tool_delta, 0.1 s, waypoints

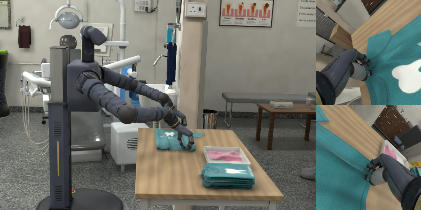R 173 690 2148, 3 100 0, 100 -3 2, 7, tips 16 37 123, 21 59 125, 4 60 125, -13 55 122, -27 57 110. L 160 690 2512, 2 100 -1, -100 2 -2, 10, tips 15 -36 123, 21 -60 125, 4 -61 125, -13 -57 122, -28 -59 109. Base. Camera 705, 1 21 98, 100 -3 0

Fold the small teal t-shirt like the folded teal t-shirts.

R500498502500500500497t500506498i500497499m500498499r500500500l500500500 L499501502501499500497t500495499i500502499m500502500r500500500l500500500 B500500500
